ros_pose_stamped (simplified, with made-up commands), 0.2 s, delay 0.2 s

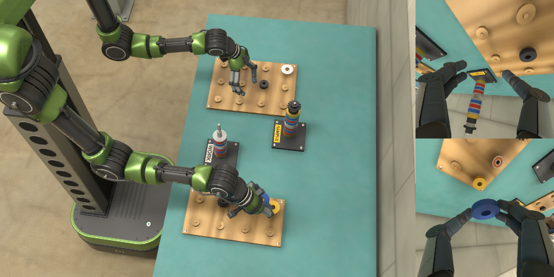R 668 -238 168, 28 41 -87, -70 70 10, 37, tips 0 -27 144, 12 28 146, -12 26 146. L 563 233 101, 33 -36 -87, 53 83 -15, 63, tips 0 40 145, 12 -39 147, -12 -40 146. Base. Camera 672 -815 1604, -13 47 -87, 99 16 -6
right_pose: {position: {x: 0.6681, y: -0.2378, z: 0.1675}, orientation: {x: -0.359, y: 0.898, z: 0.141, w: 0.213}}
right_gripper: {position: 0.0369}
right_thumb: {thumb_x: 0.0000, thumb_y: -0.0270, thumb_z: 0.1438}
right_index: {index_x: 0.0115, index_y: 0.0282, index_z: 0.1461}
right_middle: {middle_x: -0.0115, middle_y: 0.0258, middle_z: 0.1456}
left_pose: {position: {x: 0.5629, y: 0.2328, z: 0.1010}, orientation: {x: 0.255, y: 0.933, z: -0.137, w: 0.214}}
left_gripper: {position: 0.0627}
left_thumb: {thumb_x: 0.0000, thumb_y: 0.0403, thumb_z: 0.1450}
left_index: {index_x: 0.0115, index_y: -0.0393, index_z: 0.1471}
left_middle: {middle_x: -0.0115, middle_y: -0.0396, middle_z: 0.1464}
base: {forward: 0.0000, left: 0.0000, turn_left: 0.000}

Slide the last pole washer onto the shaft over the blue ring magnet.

right_pose: {position: {x: 0.6119, y: -0.1622, z: 0.2249}, orientation: {x: -0.360, y: 0.897, z: 0.144, w: 0.212}}
right_gripper: {position: 0.0223}
right_thumb: {thumb_x: 0.0000, thumb_y: -0.0063, thumb_z: 0.1370}
right_index: {index_x: 0.0115, index_y: 0.0075, index_z: 0.1402}
right_middle: {middle_x: -0.0115, middle_y: 0.0093, middle_z: 0.1408}
left_pose: {position: {x: 0.6351, y: 0.3165, z: 0.0785}, orientation: {x: 0.202, y: 0.946, z: -0.117, w: 0.223}}
left_gripper: {position: 0.0628}
left_thumb: {thumb_x: 0.0000, thumb_y: 0.0402, thumb_z: 0.1450}
left_index: {index_x: 0.0115, index_y: -0.0396, index_z: 0.1466}
left_middle: {middle_x: -0.0115, middle_y: -0.0395, middle_z: 0.1463}
base: {forward: 0.0001, left: 0.0001, turn_left: 0.000}
